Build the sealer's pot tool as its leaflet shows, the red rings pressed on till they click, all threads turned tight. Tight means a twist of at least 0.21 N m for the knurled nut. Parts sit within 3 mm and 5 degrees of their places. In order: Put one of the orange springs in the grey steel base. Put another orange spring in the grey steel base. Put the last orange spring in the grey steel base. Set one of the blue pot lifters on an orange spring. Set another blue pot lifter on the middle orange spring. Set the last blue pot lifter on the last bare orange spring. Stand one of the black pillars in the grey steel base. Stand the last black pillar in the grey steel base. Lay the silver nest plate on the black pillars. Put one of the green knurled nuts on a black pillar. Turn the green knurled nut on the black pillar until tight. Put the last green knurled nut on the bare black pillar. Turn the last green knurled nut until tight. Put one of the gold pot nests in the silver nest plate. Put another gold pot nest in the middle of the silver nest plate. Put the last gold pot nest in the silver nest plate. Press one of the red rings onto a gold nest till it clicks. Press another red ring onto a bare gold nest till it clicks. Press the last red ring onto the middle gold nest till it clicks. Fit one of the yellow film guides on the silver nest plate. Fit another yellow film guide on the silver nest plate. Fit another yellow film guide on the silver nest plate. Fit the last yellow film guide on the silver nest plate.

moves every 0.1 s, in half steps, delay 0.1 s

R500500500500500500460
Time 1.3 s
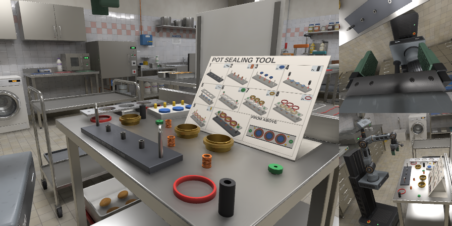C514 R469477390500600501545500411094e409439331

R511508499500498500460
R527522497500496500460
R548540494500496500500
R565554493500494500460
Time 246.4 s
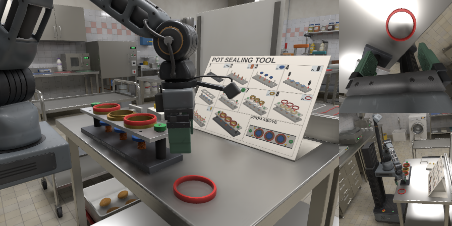C514 R514548361503600500485500401094e444459384

R511562481
R505548494
R500528500500500500500
R499512502
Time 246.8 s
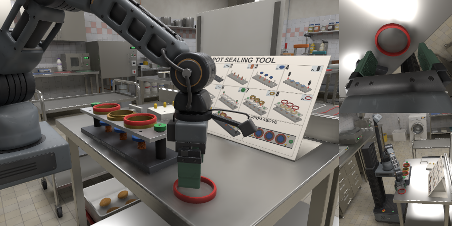C514 R516560357500600500482500402094e449465382

hold
hold
R506508505
R512518508
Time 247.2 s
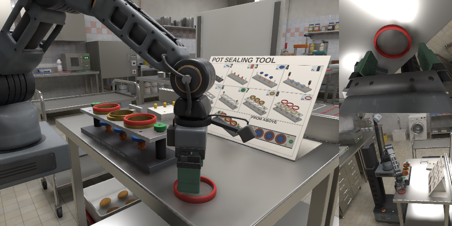C514 R516561357500600500482500402094e450466382

R510526506
R505528504
R502526501
R500522500
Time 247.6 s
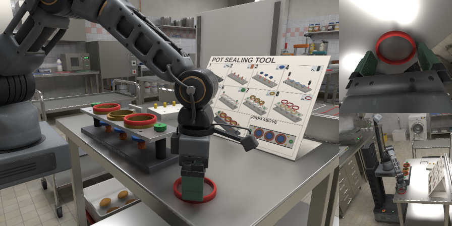C514 R518567358500600500482500402094e452469381

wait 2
R500500500
R500500500500500500484
hold
R500500500
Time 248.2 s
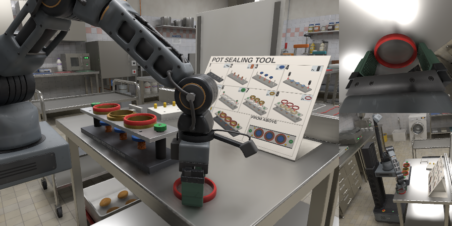C514 R518568358500600500482500402094e453470381

hold
hold
hold
hold
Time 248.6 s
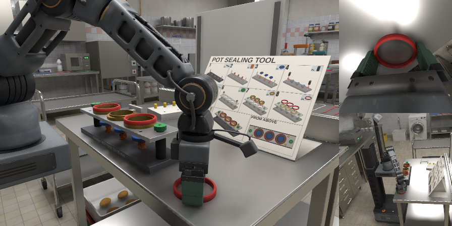C514 R518568358500600500482500402089e453470381

hold
R500490500
R499478502
R495458506
R490440515
R479422527500502500500
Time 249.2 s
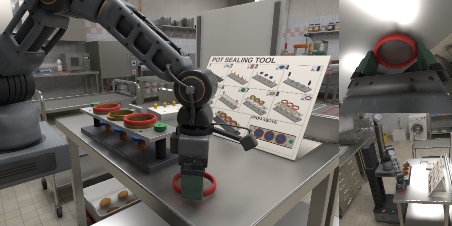C514 R517564359500600500482500402089e451467382

R467410541500504500500
R460410552500504500500
R455420561502504501500
R446444572502506501500
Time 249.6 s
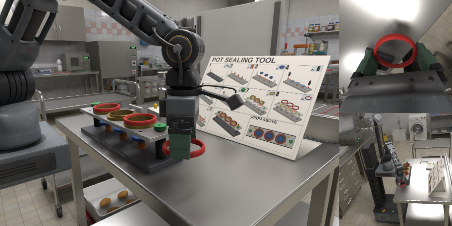C514 R510544368501600499479500402089e437453390

R436464582502506501500
R431484589499506502500
R431494589499506502500
R433500590502508501500
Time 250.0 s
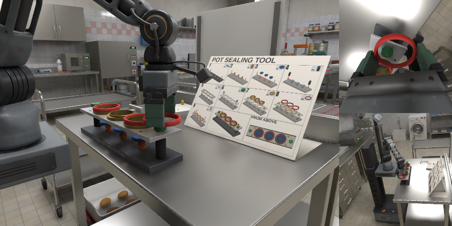C514 R497538385500600499475499403089e423445398

R431500591502508501500
R430500590502508501500
R430500590502506501500
R431504589502506501500
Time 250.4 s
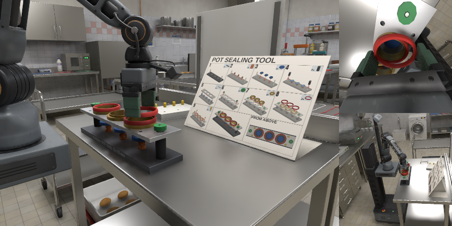C514 R482538403500600499469499405089e410441403

R438508584500506500500
R451510566500506500500
R465510546
R479508527502502501500
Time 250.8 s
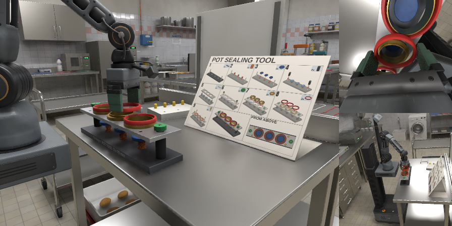C514 R471539418501600499466499406089e403440404

R491504513
R496502505
hold
R500500500
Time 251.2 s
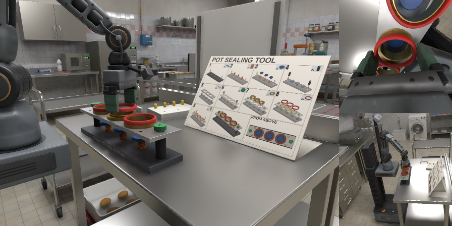C514 R468540421500600499465500406089e402440404

hold
hold
R500504500
R498506499
R498508499
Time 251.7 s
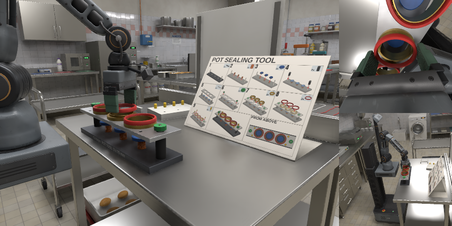C514 R468540421500600500465500406089e402440404

R500510500
R500512500
R500510500
R500508500
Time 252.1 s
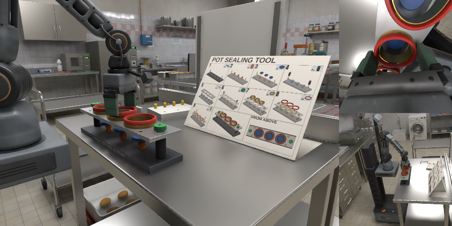C514 R468543421500600499465499406089e404440405

hold
hold
R500500500
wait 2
R500506500
R500510500
